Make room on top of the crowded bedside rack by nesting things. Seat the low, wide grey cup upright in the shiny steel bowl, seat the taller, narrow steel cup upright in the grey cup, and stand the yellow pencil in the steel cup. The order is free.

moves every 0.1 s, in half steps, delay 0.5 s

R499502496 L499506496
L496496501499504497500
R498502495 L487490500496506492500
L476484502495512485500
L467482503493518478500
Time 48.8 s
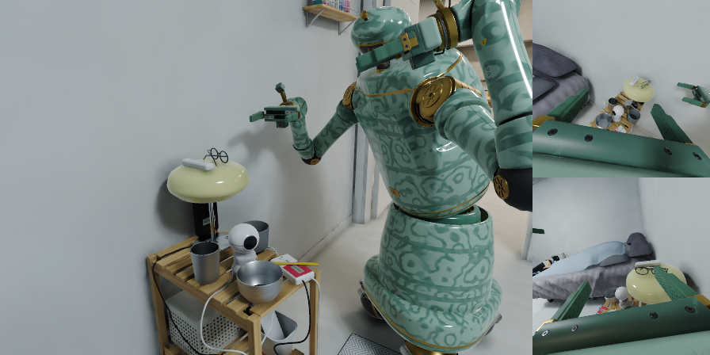C516 R501528503457507410410499543110e545576595 L543496412410536523525502597110e601545369

L461488501494522475500
L458498498498526476500
L456504497504530484500
L456510499508534494500
L456514503513534505500
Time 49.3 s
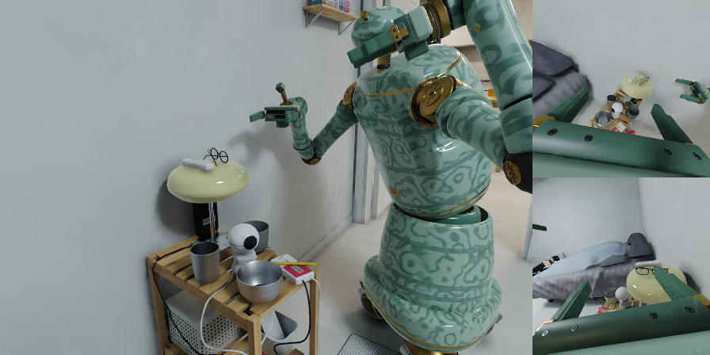C516 R501527503457507410410500543110e545576595 L538492414416547529534503594110e604531366

L454514509517532512500
L453518513519530518500
L452522515520526522500
L450528514521520525500
L450534514525516526500
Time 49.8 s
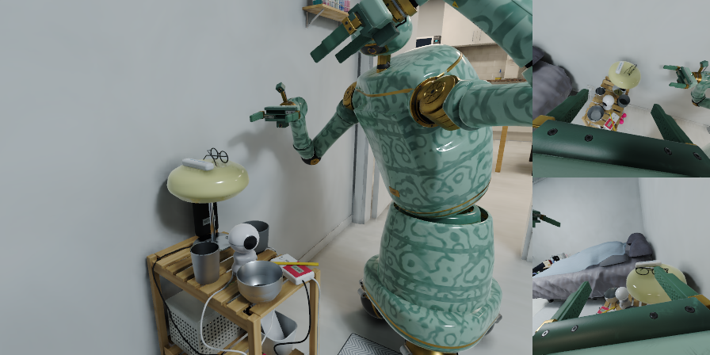C516 R501527503457507410410500543110e545576595 L527492416433556548556496583110e612514365

L452548510527508527500
L450564508529500525500
L457578508529494521500e494562500
L466592507527486514500e495586507
L476602508525482507500e506590513
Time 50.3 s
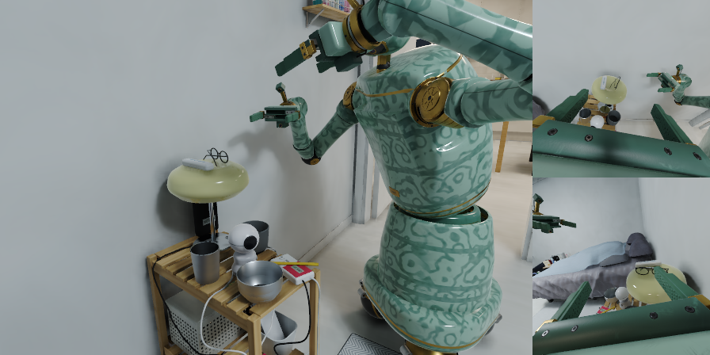C516 R501527503457507410410500543110e545576595 L514498421439531573576495565110e612511365

L483608511523480502500
L490606516518478498500
L495608520515478493500
L497606526513476492500
L494604534512474491500
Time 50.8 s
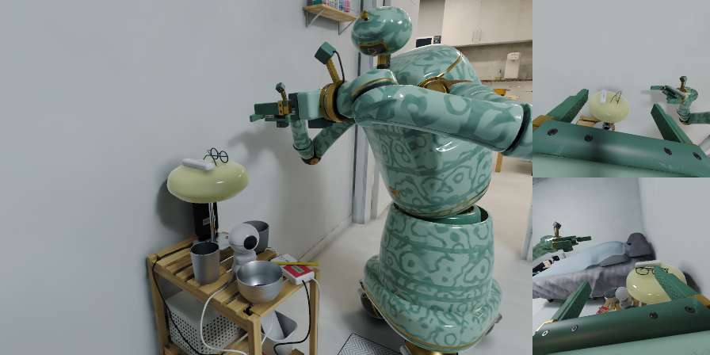C516 R501527503457507410410500543110e545576595 L504519424431503572571491569110e611534366

L491600543509472493500
L487594548507472492500e455502496
L482588555502472488500e430508500
L478584562495472483500
L479580565488472479500
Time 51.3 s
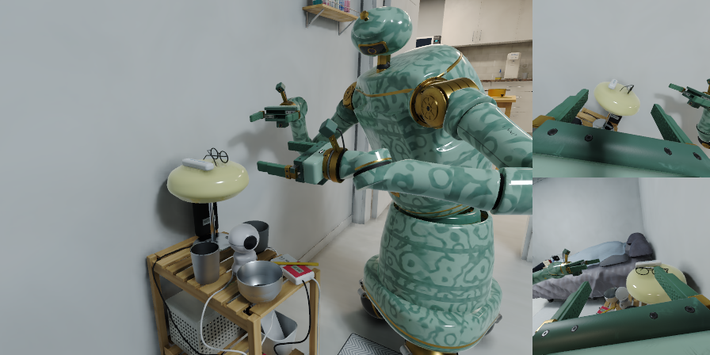C516 R501527503457507410410500543110e545576595 L503545432417497555554477581110e615551373

L481574565483476475500
L484566558480482472500
L484560552479484469500
L487554542479486469500
L489550536479490469500
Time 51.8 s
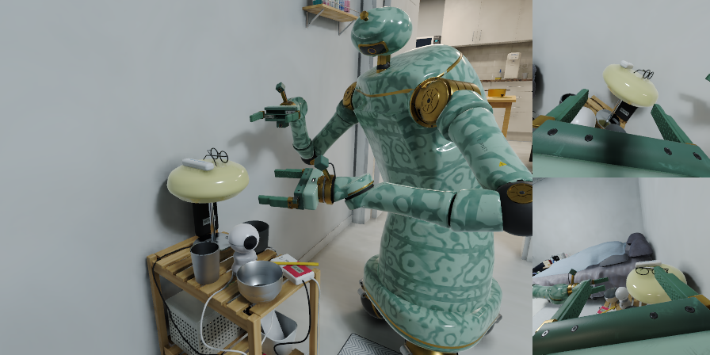C516 R501527503457507410410500543110e545576595 L498567449405507531528473592110e600561378

L492546529480492467500
L494540523480494467500
L495538515482496466500
L495532509486496467500
L496526505491496471500
